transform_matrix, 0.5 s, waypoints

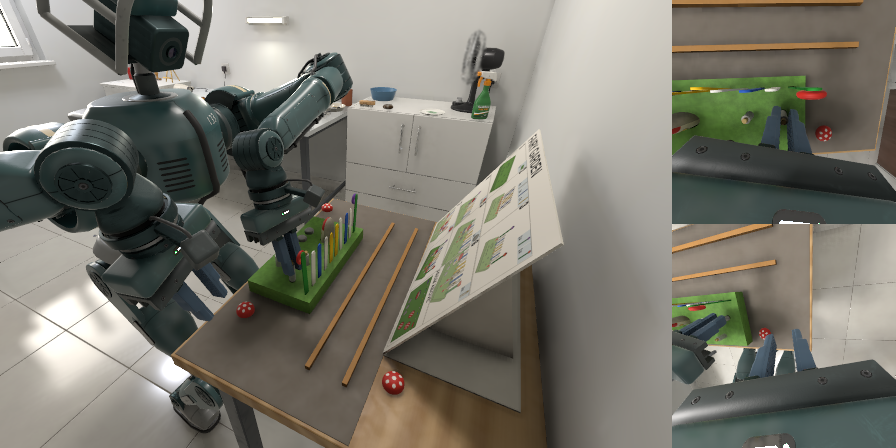R 401 -261 131, 10 25 -96, 15 -96 -24, 24. L 413 -92 66, 25 -6 -97, -25 -97 -1, 11. Base. Camera 671 -448 432, -37 76 -54, 90 44 0
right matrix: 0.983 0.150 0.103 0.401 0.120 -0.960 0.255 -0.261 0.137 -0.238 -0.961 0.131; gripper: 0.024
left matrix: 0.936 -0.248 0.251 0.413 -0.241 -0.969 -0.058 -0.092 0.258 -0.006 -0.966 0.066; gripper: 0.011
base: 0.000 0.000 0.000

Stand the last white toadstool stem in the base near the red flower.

left matrix: 0.936 -0.248 0.251 0.413 -0.241 -0.969 -0.058 -0.092 0.258 -0.006 -0.966 0.055; gripper: 0.000
